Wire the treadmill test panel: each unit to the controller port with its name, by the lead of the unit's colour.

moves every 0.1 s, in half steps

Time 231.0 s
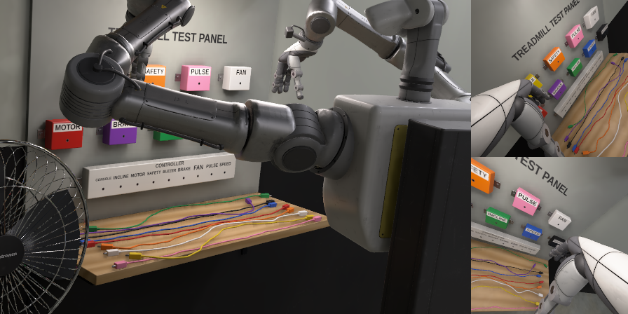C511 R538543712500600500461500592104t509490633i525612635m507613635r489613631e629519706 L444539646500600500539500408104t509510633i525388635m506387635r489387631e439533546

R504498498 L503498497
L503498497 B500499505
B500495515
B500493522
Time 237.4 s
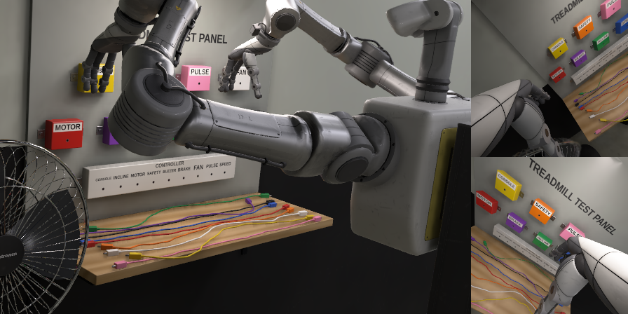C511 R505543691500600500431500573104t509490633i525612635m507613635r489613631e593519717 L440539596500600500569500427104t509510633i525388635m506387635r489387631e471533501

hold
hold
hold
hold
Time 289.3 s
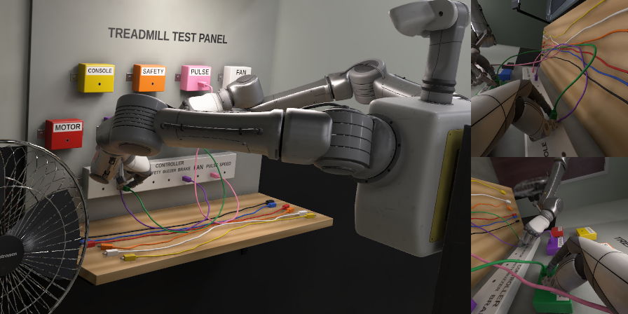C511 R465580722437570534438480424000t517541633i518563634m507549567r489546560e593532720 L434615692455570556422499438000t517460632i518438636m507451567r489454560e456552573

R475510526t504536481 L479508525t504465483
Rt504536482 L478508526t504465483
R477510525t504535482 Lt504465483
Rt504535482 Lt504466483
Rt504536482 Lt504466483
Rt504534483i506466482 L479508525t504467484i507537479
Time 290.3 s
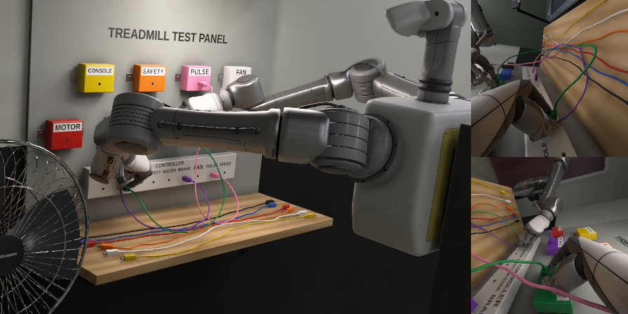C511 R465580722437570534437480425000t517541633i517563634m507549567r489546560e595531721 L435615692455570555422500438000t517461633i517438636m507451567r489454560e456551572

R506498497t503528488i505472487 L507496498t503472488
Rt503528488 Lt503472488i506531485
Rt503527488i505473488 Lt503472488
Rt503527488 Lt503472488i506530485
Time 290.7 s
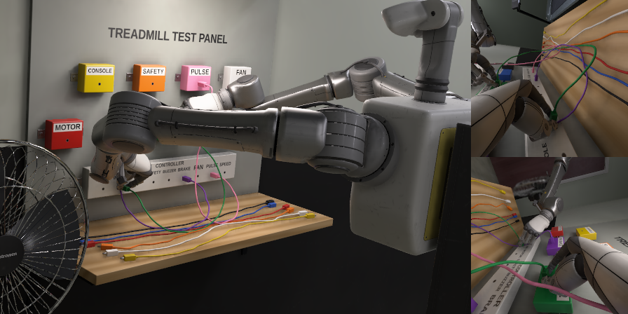C511 R465580722437570534437480425000t517541633i518563635m507548567r489546560e596530721 L435614692455570556422500438000t517461633i517439636m507451567r489454560e455550570

Rt503527488 Lt503472488
Rt503527488 L506496497t503472488
Rt503527488 L508496494t503472489
Rt503527488 L514498491t502477492i504525489
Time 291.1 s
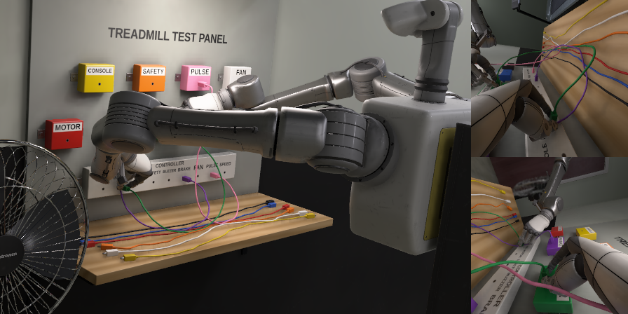C511 R465580722437570534437480425000t517541633i518563635m507548567r489546560e597529721 L435614692455570556422500438001t517462634i517439635m507451567r489454560e455549570

Rt503527489 L518498487t502477492
Rt503527489 L526496478t503473489i504527487
R504498498t503527488 L532494472t504469487i503529485
Rt503527488 L534494466t503475490i502524489
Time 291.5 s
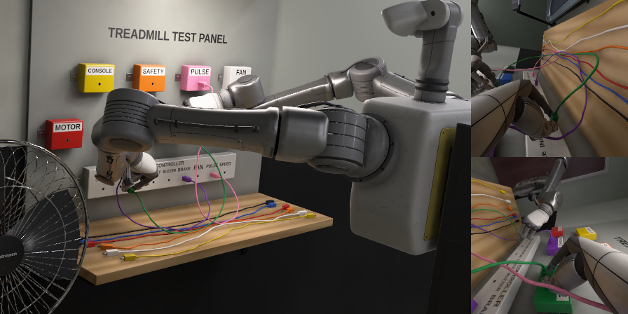C511 R465580722437570534437480425000t517541634i518564635m507548567r489546560e597529721 L439614688455570556422500438001t516463634i519440635m507451567r489454560e455548565

Rt503527488 L539494462t501483495i501515494
Rt503527488 L540494461t502485496i502514495
Rt503527488 L540494464t501485496
Rt503527488 L532496469t501485495
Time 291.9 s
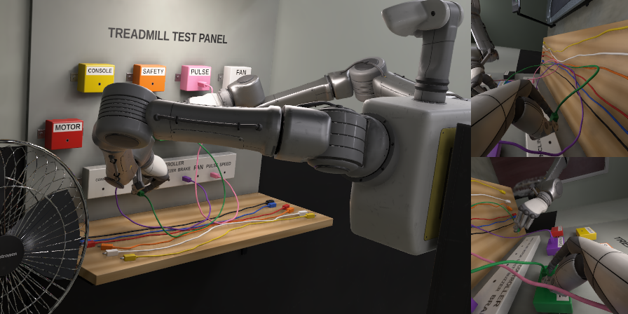C511 R465580722437570534437480425000t517541634i518564635m507548567r489546560e597529721 L447613680455570556422500438002t516463635i518440636m507451567r489454560e454544558

Rt503527488 L525496477t502485495
Rt503527488 L515498487t502485495
Rt503527488 L508498494t502485495
Rt503527488
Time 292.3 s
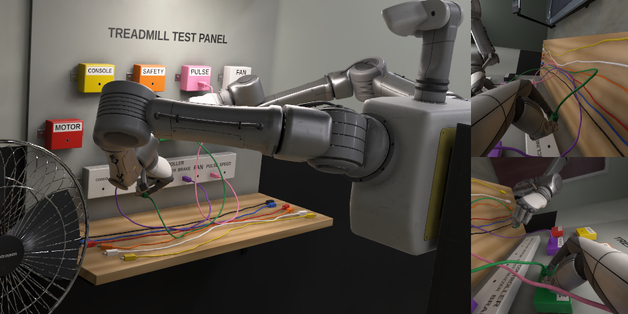C511 R465580722437570534437480425000t517541634i518563635m507548567r489546560e597529721 L450613677456570556422500438002t516463635i518440636m507451567r489454560e454543555

Rt503527488
Rt503527488
Rt503527488
Rt503527488 L501498501
Rt503527488 L490498513499496499500
Rt503527488 L477500528499492499500
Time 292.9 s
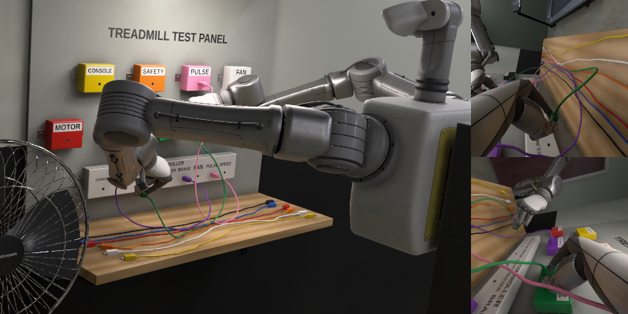C511 R465580722437570534437480425000t517541634i518563635m507548567r489546560e597529721 L448613679455571555423500437002t516463634i518440636m507451567r489454560e454543556

Rt503527488 L467502538499490499500
Rt503527488 L463502542499488499500t503484495i502515494
Rt503527488 L462500541
Rt503527488 L464498538500494500500t503481494i502518493
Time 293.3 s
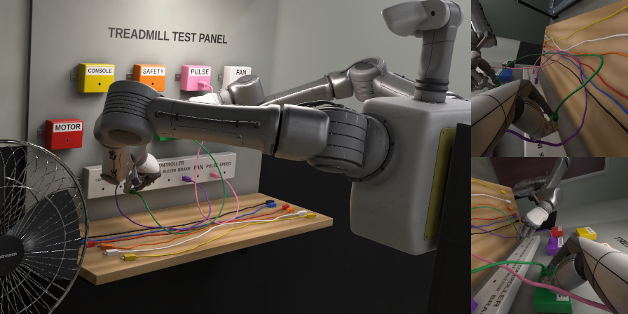C511 R465580722437570534437480425000t517541634i518563635m507548567r489546560e597529721 L440614687453572551427500432002t516463635i518440636m507451567r489454560e455544565

Rt503527488 L475498526t504477492i503521491
Rt503527488 L486496517t503480493i503518492
Rt503527488 L492496509i503518493
Rt503527488 L495498509t501485495i502514495
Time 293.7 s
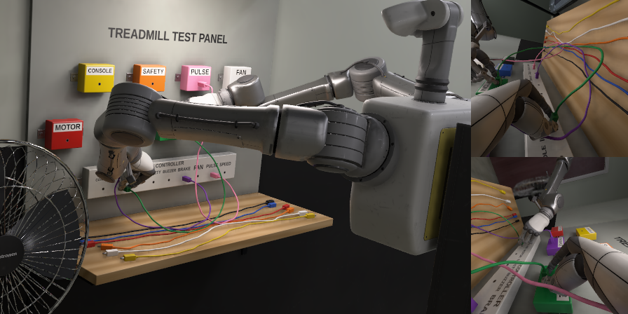C511 R465580722437570534437480425000t517541634i518563635m507548567r489546560e597529721 L436614691452572550428500431002t516463634i517440636m507451567r489454560e455546570

Rt503527488 L493498507t502485495
Rt503527488 L493500507t502484495i503516494
Rt503527488 L492500509t502481494i503519493
Rt503527488 L488502513t502478492i504522491
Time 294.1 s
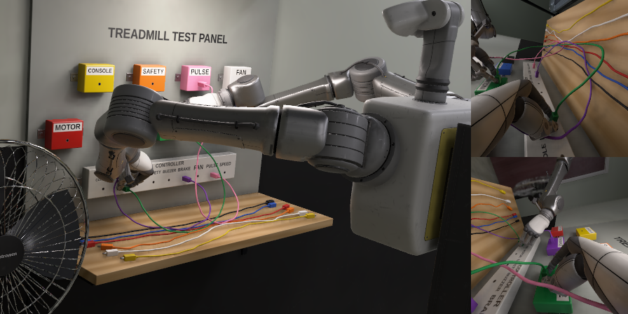C511 R465580722437570534437480425000t517541634i518563635m507548567r489546560e597530721 L435614692452572551427500431001t516463634i517440636m507451567r489454560e455547571

Rt503527488 L484504517t503475490i505524489
Rt503527488 L482504519t503472489i505527487
Rt503527488i505474488 L481506520t504470487i506530485
Rt503527488 Lt504470487
